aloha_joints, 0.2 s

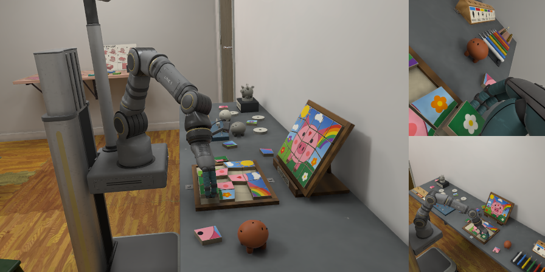R joints 47 22 -12 91 -23 37 48, 308 -464 40, 1 1 -100, 1 -100 -1, 40, tips 13 11 104, 20 64 105, 6 63 105. Torso joints 349. Base. Camera 259 -1147 420, 6 94 -33, 100 -8 -5
[0.828, 0.391, -0.207, 1.592, -0.410, 0.649, 0.833, 0.50, 0.013, 0.011, 0.104, 0.020, 0.064, 0.105, 0.006, 0.063, 0.105, 0.349, 0.000, 0.000, 0.000]

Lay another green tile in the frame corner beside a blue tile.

[0.827, 0.388, -0.209, 1.603, -0.411, 0.637, 0.838, 0.31, 0.014, 0.023, 0.103, 0.019, 0.059, 0.105, 0.006, 0.057, 0.103, 0.349, 0.000, 0.000, 0.000]
